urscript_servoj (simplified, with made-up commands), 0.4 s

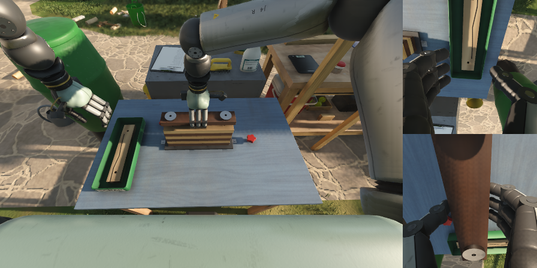R joints 115 6 -115 93 -66 23 -4, 517 14 194, 0 1 -100, -100 -2 0, 50, tips 0 -35 145, 23 32 147, 0 32 147, -23 32 147. L joints 137 61 -130 114 -84 19 48, 460 376 253, 0 0 -100, -3 100 0, 60, tips 0 40 145, 23 -38 147, 0 -38 147, -23 -37 147. Torso joints 762. Base. Head 0 56. Camera 127 2 656, 56 0 -83, 0 -100 0
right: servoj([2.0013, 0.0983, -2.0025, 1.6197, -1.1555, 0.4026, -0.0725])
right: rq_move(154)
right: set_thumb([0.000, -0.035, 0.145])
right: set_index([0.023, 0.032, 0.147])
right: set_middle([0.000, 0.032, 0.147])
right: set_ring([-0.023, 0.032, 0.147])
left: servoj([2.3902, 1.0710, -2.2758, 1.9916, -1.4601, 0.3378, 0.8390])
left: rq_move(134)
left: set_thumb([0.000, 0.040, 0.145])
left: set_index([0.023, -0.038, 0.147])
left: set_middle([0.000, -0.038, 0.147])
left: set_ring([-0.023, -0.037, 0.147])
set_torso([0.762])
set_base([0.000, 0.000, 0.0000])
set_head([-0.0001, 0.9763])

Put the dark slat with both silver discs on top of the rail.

right: servoj([1.9752, 0.0938, -2.0128, 1.6169, -1.1431, 0.3773, -0.0704])
right: rq_move(184)
right: set_thumb([0.000, -0.003, 0.134])
right: set_index([0.023, 0.014, 0.142])
right: set_middle([0.000, 0.014, 0.142])
right: set_ring([-0.023, 0.014, 0.142])
left: servoj([2.3905, 1.0717, -2.2759, 1.9925, -1.4602, 0.3374, 0.8394])
left: rq_move(133)
left: set_index([0.023, -0.037, 0.147])
left: set_middle([0.000, -0.037, 0.147])
